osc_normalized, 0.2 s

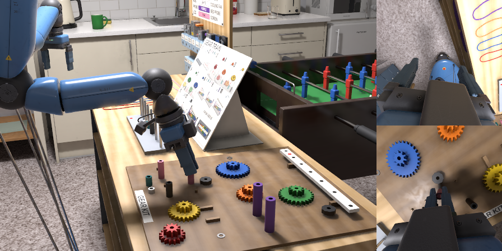R 355 -361 50, 25 -24 -94, -70 -72 0, 14. L 349 538 154, 0 0 -100, 60 -80 0, 94. Base. Camera -214 -1207 524, 52 78 -34, 83 -56 -3

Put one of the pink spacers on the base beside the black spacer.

[0.006, 0.014, 0.138, 0.000, 0.000, 0.000, 1.00, 0.000, 0.000, 0.000, 0.000, 0.000, 0.000, -1.00, 0.000, 0.000, 0.000]
